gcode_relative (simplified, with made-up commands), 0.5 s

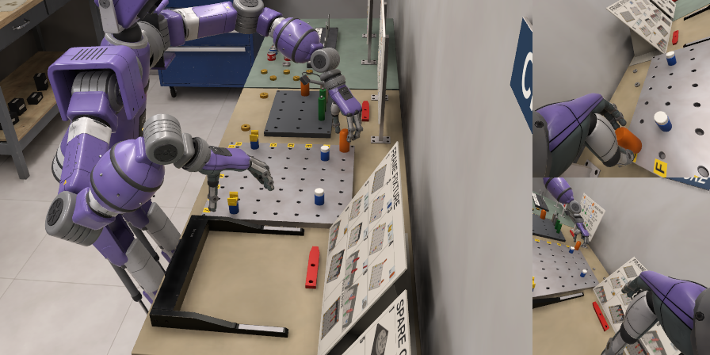R 388 -383 243, 14 10 -98, 81 56 17, 96, tips 15 -12 123, 21 106 124, 4 106 125, -13 107 122. L 582 202 58, 0 0 -100, -71 71 0, 44, tips 15 -17 124, 24 -76 126, 7 -76 125, -10 -40 66. Base. Camera 626 -1335 924, -15 82 -55, 99 15 -6

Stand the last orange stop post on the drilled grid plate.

T2 G91 G1 X-45.6 Y15.3 Z35.8 A0.1 B-0.2 C1.7 S43.8
